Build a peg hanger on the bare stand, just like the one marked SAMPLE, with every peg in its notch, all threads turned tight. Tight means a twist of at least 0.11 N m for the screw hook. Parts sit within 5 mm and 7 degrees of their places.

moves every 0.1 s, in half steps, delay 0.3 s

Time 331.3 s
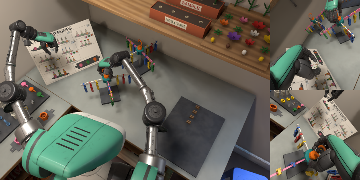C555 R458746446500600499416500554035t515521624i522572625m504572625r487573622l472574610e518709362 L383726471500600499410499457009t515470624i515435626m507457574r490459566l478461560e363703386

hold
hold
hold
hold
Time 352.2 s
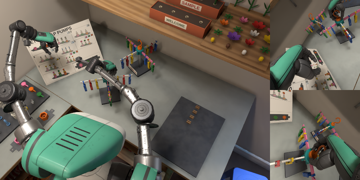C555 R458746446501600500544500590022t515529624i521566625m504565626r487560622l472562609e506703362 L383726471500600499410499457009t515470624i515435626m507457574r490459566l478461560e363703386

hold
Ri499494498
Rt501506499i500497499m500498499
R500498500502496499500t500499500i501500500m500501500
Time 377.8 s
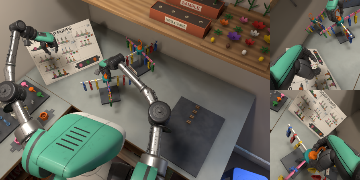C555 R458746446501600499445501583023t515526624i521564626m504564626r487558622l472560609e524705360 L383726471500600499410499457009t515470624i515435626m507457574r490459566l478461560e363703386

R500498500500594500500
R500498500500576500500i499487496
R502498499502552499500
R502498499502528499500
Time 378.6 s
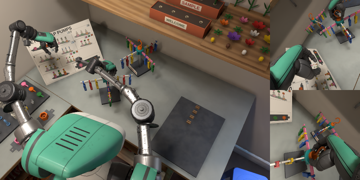C555 R458746446501600501546499589021t514527624i521563626m503564625r487557622l472558609e506703361 L383726471500600499410499457009t515470624i515435626m507457574r490459566l478461560e363703386

hold
hold
hold
hold
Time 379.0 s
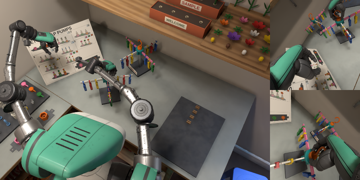C555 R458746446501600501546499589021t514527624i521563626m503563625r487557622l472558609e506703361 L383726471500600499410499457009t515470624i515435626m507457574r490459566l478461560e363703386

hold
hold
hold
hold
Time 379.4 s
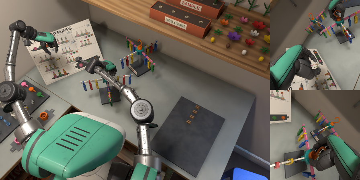C555 R458746446501600501546499589021t514527624i521563626m503563625r487557622l472558609e506703361 L383726471500600499410499457009t515470624i515435626m507457574r490459566l478461560e363703386

Rt502512497i499492497m501496498
R499498498499496498500t501503499i500498499m500499499
R499498498499484498500t500499500i500501500m500501500r500501500l500501500
R499498498498470501500t500499500i500501500m500501500r500502500l500502500
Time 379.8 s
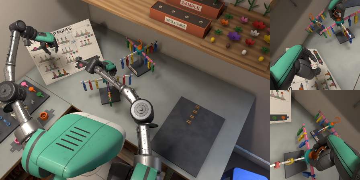C555 R458746446501600501546499589021t514527624i521563626m503563625r487557622l472558609e506703361 L383726471500600499410499457009t515470624i515435626m507457574r490459566l478461560e363703386

R501498497498446501500t500498500i500502500m500502500r500503500l500503500e557496497
R501500497500424500500t500498500i500502500m500503500r500503500l500503500
R501498497500410500500t500494500i500507500m500507500r500508500l500508500
R501500497501408502500t500496500i500508499r500510500l500511500
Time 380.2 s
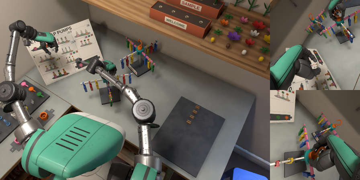C555 R458746446501600500540499592024t514525624i521565626m503564625r487557622l472558609e509703362 L383726471500600499410499457009t515470624i515435626m507457574r490459566l478461560e363703386

R500500500501410502500t500499500r500511500l500511500
R500502500501412502500i500501499l500508500e518526502
R503500501498414501500e494512502
R503498501500420500500e476506505
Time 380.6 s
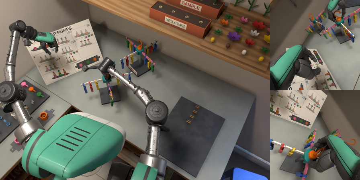C555 R458746446501600500480501598035t514521624i521571626m503571625r487565622l472567609e522706361 L383726471500600499410499457009t515470624i515435626m507457574r490459566l478461560e363703386

R500500500501438502500
R499500498501460502500e476502505
R499502498500480500500
Ri500499500
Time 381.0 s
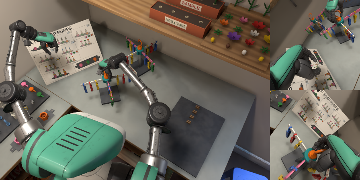C555 R458746446501600499428501570036t515522624i521573625m504572625r487572622l472574609e522710362 L383726471500600499410499457009t515470624i515435626m507457574r490459566l478461560e363703386

R500500500500498500500
hold
hold
hold
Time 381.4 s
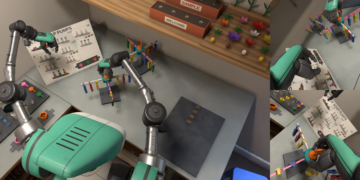C555 R458746446500600499416501555035t515522624i521572625m504572625r487572622l472575609e518710362 L383726471500600499410499457009t515470624i515435626m507457574r490459566l478461560e363703386

hold
hold
Rm501500500
hold
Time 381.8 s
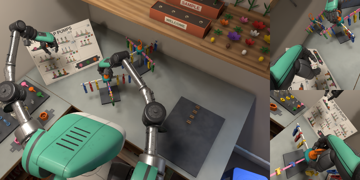C555 R458746446500600499416501554035t515522624i521572625m504572625r487572622l472575609e518710362 L383726471500600499410499457009t515470624i515435626m507457574r490459566l478461560e363703386

hold
hold
hold
hold
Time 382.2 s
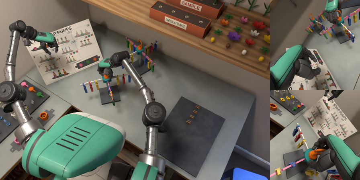C555 R458746446500600499416501554035t515522624i521572625m504572625r487572622l472575609e518710362 L383726471500600499410499457009t515470624i515435626m507457574r490459566l478461560e363703386

hold
R500498500500502500500t500503500i500498500m500496500r500496500l501496500
R500498500500504500500t500504500i500496500m500495500r500495500l501494500
R501498497500506500500m500495500r500495500
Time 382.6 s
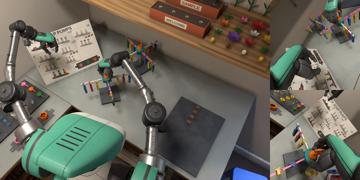C555 R458746446500600499416501554035t515522624i521572625m504572625r487572622l472575609e518710362 L383726471500600499410499457009t515470624i515435626m507457574r490459566l478461560e363703386

R501498497500508500500t500504500i500496500m500495500r500495500l500495500
R500498500500510500500i500496500m500495500r500495500l500495500
R500498500500516500500t500503500i500501500m500495500r500495500
R499498498500534500500t501505499i499498500m500498499l500497500
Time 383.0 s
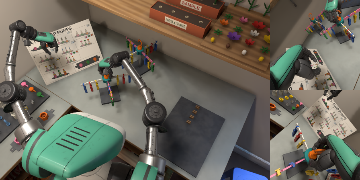C555 R458746446500600499417501556028t515525624i521568625m504567625r487568622l473569609e519710362 L383726471500600499410499457009t515470624i515435626m507457574r490459566l478461560e363703386

R499498498500556500500t502519495i499491498m500496498l500498500
R499498498500574500500t504531488i499484495m500492496e517456489
R499498498500584500500t504534486i499482494m500490496e500462494
R497498499502590499500t504533485i499480493m500488495r500499500l500499500e484480498
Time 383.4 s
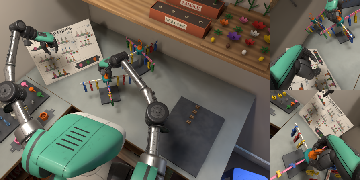C555 R458746446500600499426501567025t515526624i521568625m504565626r487562622l473565609e522709361 L383726471500600499410499457009t515470624i515435626m507457574r490459566l478461560e363703386

R498496501502596499500t504532486m500487495r500498500l500498500e460498507
R499496503500598500500
R499498503500596500500i500479493
R500498500500576500500
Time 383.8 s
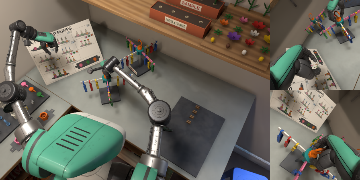C555 R458746446501600500473501596020t515531623i521567625m504565626r487561622l473563609e523703360 L383725471500600499410499457009t515470624i515435626m507457574r490459566l478461560e363703386

R500498500500554500500e445512503
R503498501500528500500
hold
hold
